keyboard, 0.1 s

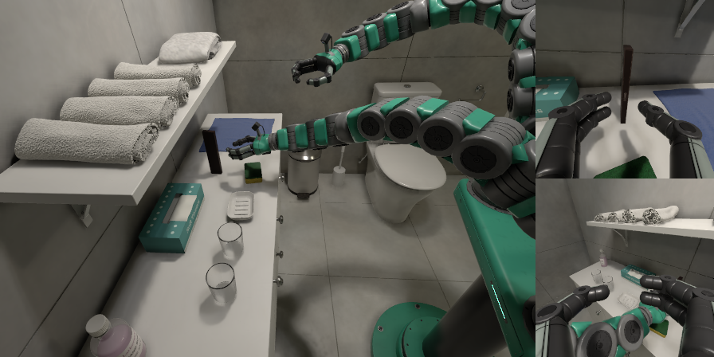R 88 279 783, -77 26 -59, -61 0 79, 36, tips 0 -27 130, 12 26 130, -12 26 131. L -143 526 817, -93 28 24, 24 -1 97, 36, tips 0 27 146, 12 -26 146, -12 -26 147. Camera 656, -2 64 77, 100 4 0

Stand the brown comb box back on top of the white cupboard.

esc
